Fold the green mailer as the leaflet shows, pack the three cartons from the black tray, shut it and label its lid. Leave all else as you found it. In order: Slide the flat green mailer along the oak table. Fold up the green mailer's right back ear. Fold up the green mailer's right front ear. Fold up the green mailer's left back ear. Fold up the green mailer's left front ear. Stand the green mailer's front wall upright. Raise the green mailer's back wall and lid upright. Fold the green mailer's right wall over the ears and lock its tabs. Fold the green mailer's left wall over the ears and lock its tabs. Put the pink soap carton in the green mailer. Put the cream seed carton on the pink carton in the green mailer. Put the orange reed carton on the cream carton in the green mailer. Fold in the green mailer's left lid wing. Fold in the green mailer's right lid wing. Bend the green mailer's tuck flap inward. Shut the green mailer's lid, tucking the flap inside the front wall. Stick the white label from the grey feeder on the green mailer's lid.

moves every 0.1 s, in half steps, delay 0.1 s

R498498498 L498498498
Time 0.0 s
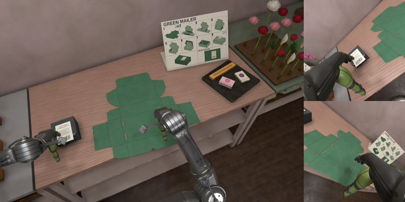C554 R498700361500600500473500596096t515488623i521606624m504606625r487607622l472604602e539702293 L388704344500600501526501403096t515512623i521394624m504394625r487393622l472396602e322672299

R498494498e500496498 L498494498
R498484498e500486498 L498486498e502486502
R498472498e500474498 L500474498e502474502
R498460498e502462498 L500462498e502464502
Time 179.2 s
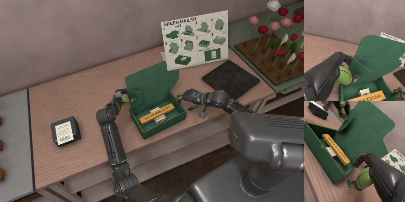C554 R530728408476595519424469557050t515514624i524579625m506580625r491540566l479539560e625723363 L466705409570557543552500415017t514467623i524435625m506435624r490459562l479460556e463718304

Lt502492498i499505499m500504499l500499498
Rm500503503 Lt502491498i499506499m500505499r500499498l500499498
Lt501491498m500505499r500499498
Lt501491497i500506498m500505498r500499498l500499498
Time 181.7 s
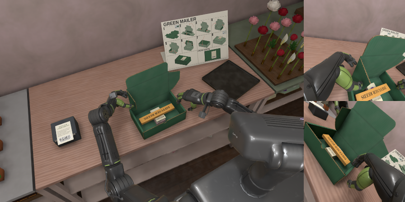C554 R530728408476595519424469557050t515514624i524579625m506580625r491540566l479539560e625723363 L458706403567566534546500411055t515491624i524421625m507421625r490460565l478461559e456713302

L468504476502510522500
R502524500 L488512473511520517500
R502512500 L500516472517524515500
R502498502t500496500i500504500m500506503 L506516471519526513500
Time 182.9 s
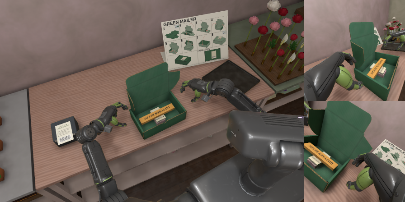C554 R536717419463593509443470576058t514510624i524583625m506584626r491540566l479539560e625721365 L455715385556578529491541409065t515493625i524414625m507414625r490460566l478461559e454719287

R525474542486526521500 L511516481521528512500
R525474542486524521500 L511516483521528512500
R523476542486524523500 L513516485521528512500
R517478543486524523500 L513516489521528512500
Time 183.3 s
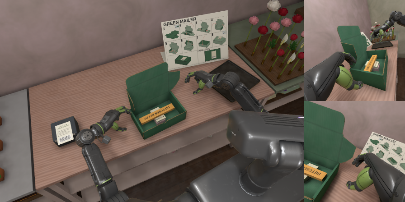C554 R541712429450586506463472589058t514510624i524583625m506584626r491540566l479539560e623722365 L457719381555578530468553421065t515493625i524414625m507414625r490460566l478461559e455720288

R509484541486524521500 L513516491521526514500
R503486542486524521500 L513516491521526514500
R495490538486524521500 L511516489521528512500
R489494537486526521500 L511518489519528513500
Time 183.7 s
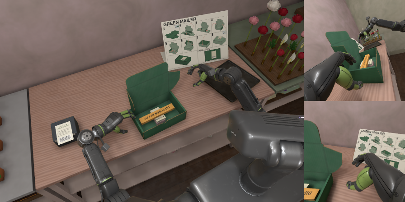C554 R542708440435576507487480597058t514510624i524583625m506584626r491540566l479539560e617723366 L460724379553579532445560442065t515493625i524414625m507414625r490460566l478461559e456720290

R485496537486526521500 L511528489517524513500
R483496537486524523500 L509534491517520511500
R483494537488524523500 L506534494510512505500
R483496537488524521500 L504528498
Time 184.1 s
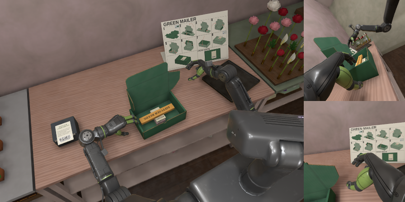C554 R538707448426566511506489599058t514510624i524583625m506584626r491540566l479539560e607724367 L462730378552579534434562457065t515493625i524414625m507414625r490460566l478461559e457720292

R473496538487522519500 L502526498
R467496537489518515500 L500526498
R478496524495510508500 L502524498m499503501
R493500509 Lm499506501
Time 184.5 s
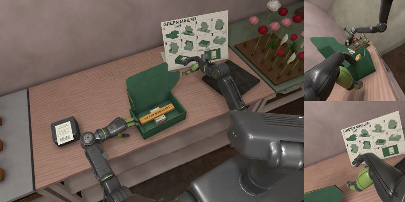C554 R532706456420557517521500598058t514510624i524583625m506584626r491540566l479539560e597722369 L462733378553577535434563459070t515493625i524410625m507408624r490460566l478461559e457720292

Li499505501m499508501
Lm499510501
Li499506501m499511501
Li499507501m499512501
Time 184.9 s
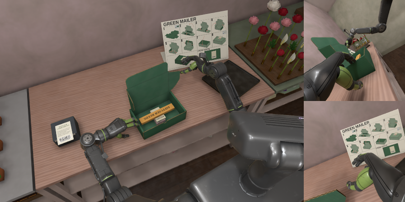C554 R532706457420557517521500598058t514510624i524583625m506584626r491540566l479539560e597722369 L462733378554577536435564460069t515494625i523411626m507408625r490460566l478461559e457721292

Lm499513501
R502500502 Li500507500m499513500
Li500507500m499514500
Li500507500m499515500
R502498500 Lm499515500
Li500507500m499516500
